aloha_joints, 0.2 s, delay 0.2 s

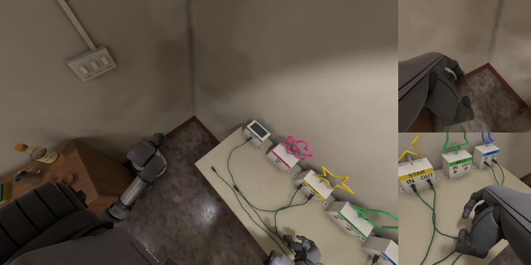R joints -26 6 134 -13 -79 80, 332 -323 138, 31 33 -89, 39 -90 -20, 10, tips 15 29 109, 22 64 110, 5 44 74, -11 40 66, -27 38 60. L joints -26 6 134 -13 -80 80, 331 324 139, 30 -33 -89, -39 -90 20, 9, tips 16 -29 108, 22 -63 110, 5 -43 74, -11 -40 66, -27 -38 60. Torso joints 540. Base. Head 36 64. Camera 210 37 831, 35 26 -90, 59 -81 0
[-0.455, 0.105, 2.346, -0.223, -1.393, 1.392, 0.10, 0.016, -0.029, 0.108, 0.022, -0.063, 0.110, 0.005, -0.043, 0.074, -0.011, -0.040, 0.066, -0.027, -0.038, 0.060, -0.455, 0.103, 2.343, -0.228, -1.383, 1.398, 0.10, 0.015, 0.029, 0.109, 0.022, 0.064, 0.110, 0.005, 0.044, 0.074, -0.011, 0.040, 0.066, -0.027, 0.038, 0.060, 0.540, 0.000, 0.000, 0.000, 0.633, 1.118]

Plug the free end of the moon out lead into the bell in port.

[-0.455, 0.092, 2.345, -0.230, -1.392, 1.382, 0.10, 0.016, -0.029, 0.108, 0.022, -0.064, 0.110, 0.005, -0.043, 0.074, -0.012, -0.040, 0.066, -0.027, -0.038, 0.059, -0.462, 0.116, 2.345, -0.221, -1.381, 1.408, 0.10, 0.015, 0.029, 0.108, 0.022, 0.064, 0.110, 0.005, 0.044, 0.074, -0.012, 0.040, 0.066, -0.027, 0.038, 0.060, 0.540, 0.023, 0.102, 0.136, 0.633, 1.118]
